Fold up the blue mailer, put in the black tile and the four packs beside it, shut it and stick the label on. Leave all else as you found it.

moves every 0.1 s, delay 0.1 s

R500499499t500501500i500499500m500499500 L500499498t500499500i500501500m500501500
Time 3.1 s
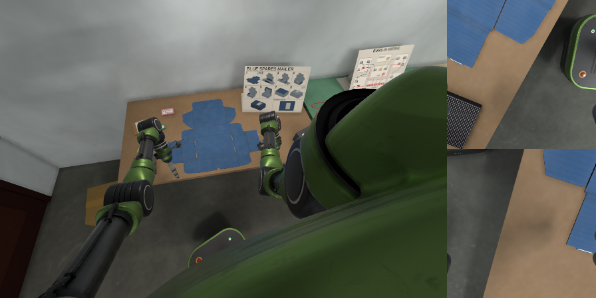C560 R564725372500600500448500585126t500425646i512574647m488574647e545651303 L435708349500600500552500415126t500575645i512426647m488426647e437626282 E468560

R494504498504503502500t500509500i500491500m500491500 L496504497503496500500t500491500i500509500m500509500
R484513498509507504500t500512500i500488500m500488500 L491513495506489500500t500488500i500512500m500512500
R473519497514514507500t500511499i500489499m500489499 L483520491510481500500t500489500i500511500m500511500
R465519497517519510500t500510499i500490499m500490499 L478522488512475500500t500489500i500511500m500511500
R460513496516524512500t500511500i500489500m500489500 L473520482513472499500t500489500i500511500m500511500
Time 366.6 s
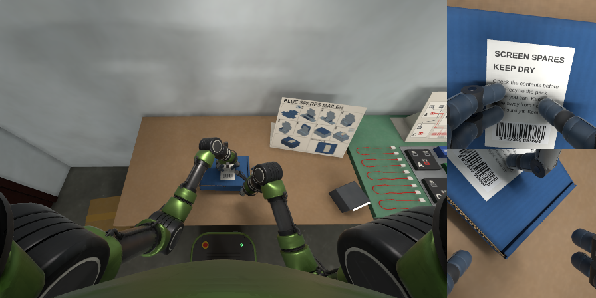C560 R532700323504588548560460569092t500445646i512554647m488554647e561654226 L506713345500600503600500498030t500524645i512477647m488477647e453654265 E500560

R533492510494528513500 L499493491m500501500
R533491510494528513500 L500492481
R534491510494528512500 L500496473
R535491510494528512500 L499502472
R534492510494528512500 L499507481
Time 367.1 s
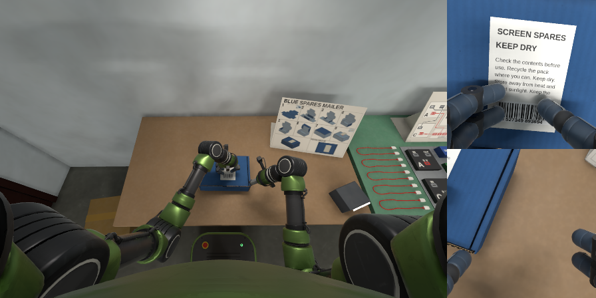C560 R547697327504593538590481538092t500445646i512554647m488554647e554655227 L506711338500600504600500498029t500523645i512477647m488477647e452655259 E500560

R533493511495527512500 L500509491
R529494510496525511500 L500508498
R523496507496521509500 L500503499
R514497503498513506500 L499492499
R506498501499506502500 L497481499t500506500i500496500m500495500
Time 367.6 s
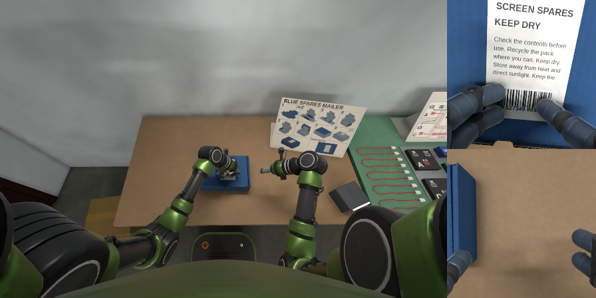C560 R560694331500596529600499502092t500445646i512554647m488554647e552656234 L506714335500600504600500498029t500523645i512477647m488477646e450655256 E500560

R501499499500502500500 L485474499502500500500t500514500i500487500m500487500
L470475497504499500500t500521500i500480500m500479500
L455480496506499500500t500524500i500475500m500475500
L448485495506500500500t500520500i500480500m500480500
L444488496506500501500t500512500
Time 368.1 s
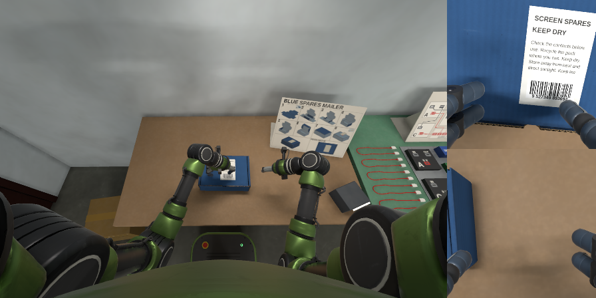C560 R561694331500596529600500499092t500445646i512554647m488554647e552656234 L495704334500600509600500499076t500547646i512454647m488454647e447656251 E500560

L444489496506500501500
L444489496507500501500
L445489496507500501500m500499500
L445489496507500501500
R500499499 L444489496507500501500
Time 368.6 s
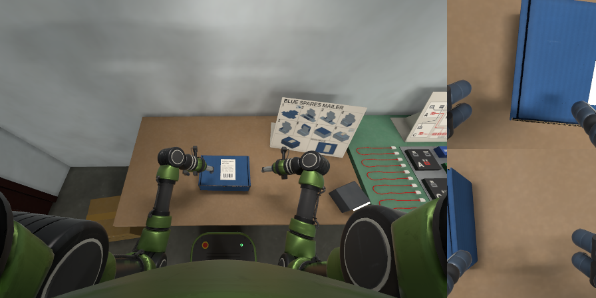C560 R561694331500596529600500499092t500445646i512554647m488554647e552656234 L470699333501598519600500499092t500555646i512447647m488447647e444656239 E500560

L444489496506500500500
L446490497506500501500
L454491497505499501500
L464493497504499501500
L478496498503500501500
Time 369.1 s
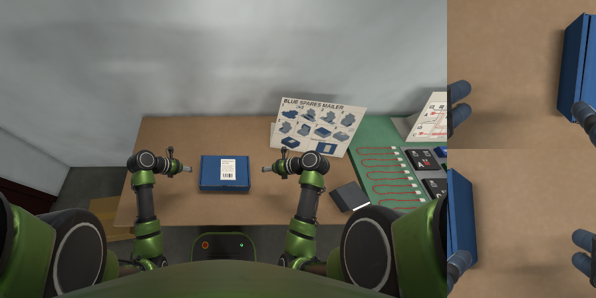C560 R561694331500596529600500499092t500445646i512554647m488554647e552656234 L447695333501596528600500499092t500555646i512447647m488446647e447656234 E500560

hold
L497499499
hold
hold
hold
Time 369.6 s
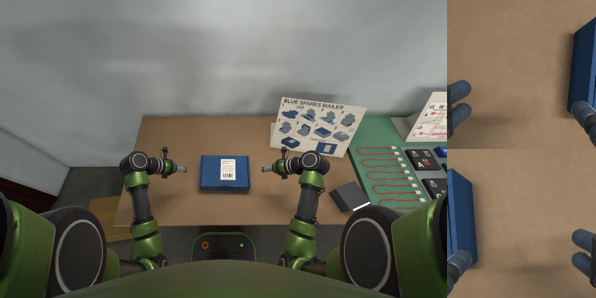C560 R561694331500596529600500499092t500445646i512554647m488554647e552656234 L443694333500596530600500499092t500555646i512447647m488446647e448656234 E500560

hold
hold
R500499498
hold
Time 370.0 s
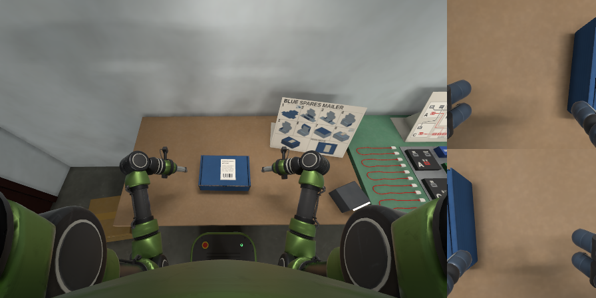C560 R561694331500596529600500499092t500445646i512554647m488554647e552656234 L443694333500596530600500499092t500555646i512447647m488446647e448656234 E500560

hold
hold
hold
hold
hold
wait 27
done
